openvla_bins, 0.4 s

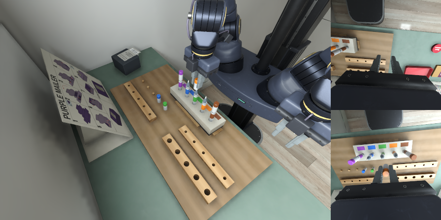R 113 -97 571, 4 59 81, 55 66 -51, 17. L 312 72 422, 4 60 80, 54 66 -52, 30. Camera 611, -4 -60 -80

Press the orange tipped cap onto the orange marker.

151 146 126 128 128 128 0 128 128 128 128 128 128 69
